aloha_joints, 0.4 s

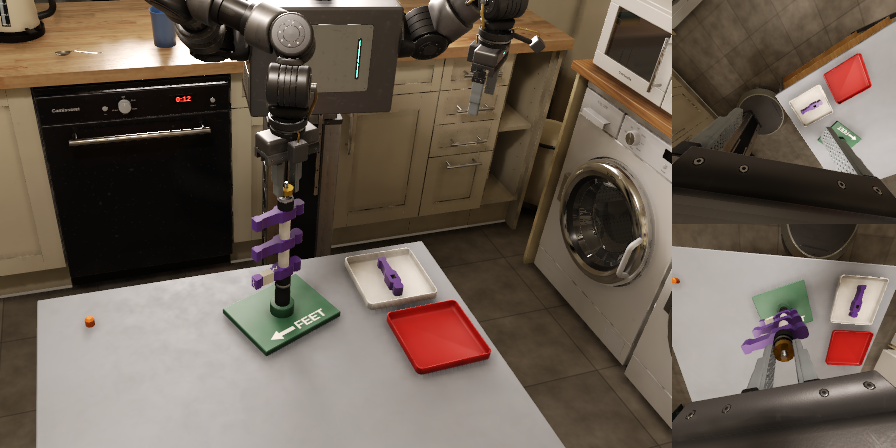R joints 127 16 -121 93 -69 34 140, 550 -159 331, 0 0 -100, -40 92 0, 25. L joints 153 37 -124 122 -72 45 -141, 402 280 427, 0 0 -100, 78 -63 0, 110. Torso joints 718. Camera 1638 -355 1050, -78 22 -58, 22 97 7
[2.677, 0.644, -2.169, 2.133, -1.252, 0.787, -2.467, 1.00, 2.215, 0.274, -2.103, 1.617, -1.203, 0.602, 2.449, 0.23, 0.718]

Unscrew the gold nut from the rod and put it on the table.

[2.679, 0.641, -2.168, 2.132, -1.252, 0.789, -2.466, 1.00, 2.281, 0.243, -2.225, 1.633, -1.074, 0.661, 1.636, 0.00, 0.717]
